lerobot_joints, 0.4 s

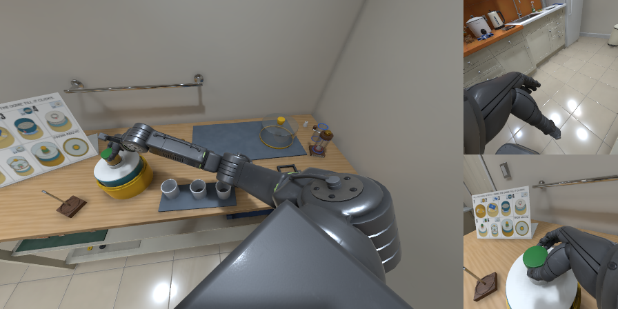R joints 50 8 -43 77 25 -53 78, 679 46 172, 22 73 -65, 96 -29 0, 40, tips 13 12 105, 20 65 105, 5 64 105, -8 35 47, -18 35 43. L joints -40 142 11 140 -99 76 34, 340 361 151, 36 20 -91, 59 -81 5, 81, tips 13 10 103, 18 -89 104, 3 -90 105, -11 -90 102, -24 -88 86. Torso joints 742. Base. Head -40 49. Camera 114 -49 590, 50 -43 -75, -64 -77 0
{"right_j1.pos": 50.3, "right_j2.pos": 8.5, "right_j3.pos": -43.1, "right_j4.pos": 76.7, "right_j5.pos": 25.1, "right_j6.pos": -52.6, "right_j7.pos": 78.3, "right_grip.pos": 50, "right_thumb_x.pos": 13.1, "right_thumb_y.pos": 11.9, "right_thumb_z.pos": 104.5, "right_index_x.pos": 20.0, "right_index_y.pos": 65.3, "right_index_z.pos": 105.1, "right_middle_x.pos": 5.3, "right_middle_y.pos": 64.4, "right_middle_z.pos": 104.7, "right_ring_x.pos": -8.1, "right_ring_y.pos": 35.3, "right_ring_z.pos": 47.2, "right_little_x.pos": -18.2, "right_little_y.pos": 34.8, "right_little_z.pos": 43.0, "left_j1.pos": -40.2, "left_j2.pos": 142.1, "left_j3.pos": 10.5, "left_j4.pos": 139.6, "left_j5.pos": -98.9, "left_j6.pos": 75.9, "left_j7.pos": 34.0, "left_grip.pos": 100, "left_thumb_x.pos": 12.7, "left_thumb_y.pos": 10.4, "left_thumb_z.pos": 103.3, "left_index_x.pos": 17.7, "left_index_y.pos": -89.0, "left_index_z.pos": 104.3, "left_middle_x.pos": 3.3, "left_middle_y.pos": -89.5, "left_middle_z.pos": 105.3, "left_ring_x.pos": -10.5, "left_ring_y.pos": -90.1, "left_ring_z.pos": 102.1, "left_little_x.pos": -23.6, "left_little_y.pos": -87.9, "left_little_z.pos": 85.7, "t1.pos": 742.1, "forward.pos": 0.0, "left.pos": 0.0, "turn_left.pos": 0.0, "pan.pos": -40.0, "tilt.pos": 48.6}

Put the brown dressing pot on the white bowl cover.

{"right_j1.pos": 48.9, "right_j2.pos": 8.2, "right_j3.pos": -43.3, "right_j4.pos": 75.3, "right_j5.pos": 24.4, "right_j6.pos": -50.4, "right_j7.pos": 77.9, "right_grip.pos": 33, "right_thumb_x.pos": 13.1, "right_thumb_y.pos": 18.9, "right_thumb_z.pos": 103.5, "right_index_x.pos": 20.0, "right_index_y.pos": 61.3, "right_index_z.pos": 104.1, "right_middle_x.pos": 5.3, "right_middle_y.pos": 61.4, "right_middle_z.pos": 103.7, "right_ring_x.pos": -8.1, "right_ring_y.pos": 36.3, "right_ring_z.pos": 47.2, "right_little_x.pos": -17.8, "right_little_y.pos": 34.4, "right_little_z.pos": 43.0, "left_j1.pos": -40.2, "left_j2.pos": 142.1, "left_j3.pos": 10.5, "left_j4.pos": 139.6, "left_j5.pos": -98.9, "left_j6.pos": 75.9, "left_j7.pos": 34.0, "left_grip.pos": 100, "left_thumb_x.pos": 12.6, "left_thumb_y.pos": 10.3, "left_thumb_z.pos": 103.3, "left_index_x.pos": 17.8, "left_index_y.pos": -89.0, "left_index_z.pos": 104.3, "left_middle_x.pos": 3.3, "left_middle_y.pos": -89.5, "left_middle_z.pos": 105.3, "left_ring_x.pos": -10.6, "left_ring_y.pos": -90.1, "left_ring_z.pos": 102.1, "left_little_x.pos": -23.6, "left_little_y.pos": -87.9, "left_little_z.pos": 85.7, "t1.pos": 742.2, "forward.pos": 0.0, "left.pos": 0.0, "turn_left.pos": 0.0, "pan.pos": -40.0, "tilt.pos": 48.6}
